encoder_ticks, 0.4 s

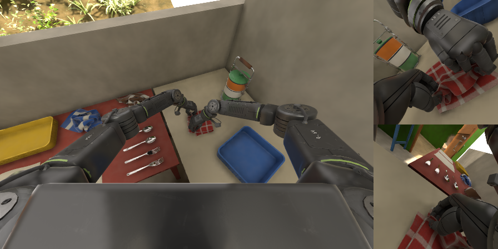R joints 62 28 -100 75 112 -43 -74, 463 -50 820, 0 1 -100, -19 98 1, 2, tips 13 34 103, 19 49 105, 6 48 105, -8 35 47, -18 35 43. L joints 56 7 -78 44 93 -45 -58, 566 -28 823, 0 0 -100, -21 98 0, 0, tips 13 -35 102, 20 -48 104, 5 -47 104, -8 -36 47, -18 -35 43. Torso joints 818. Base. Head 0 60. Camera 122 -1 1472, 50 0 -87, 0 -100 0
2758,2370,907,2897,3322,1563,1206,2,13,34,103,19,49,105,6,48,105,-8,35,47,-18,35,43,2683,2126,1160,2547,3110,1532,1390,0,13,-35,102,20,-48,104,5,-47,104,-8,-36,47,-18,-35,43,818,0,0,2048,2048,2730

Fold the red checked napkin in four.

2816,2436,916,2992,3315,1525,1254,0,14,45,99,19,45,103,5,43,102,-8,35,47,-17,34,44,2746,2154,1113,2653,3091,1525,1528,0,14,-43,99,19,-44,103,5,-43,102,-9,-35,47,-18,-35,43,819,0,0,2048,2049,2730
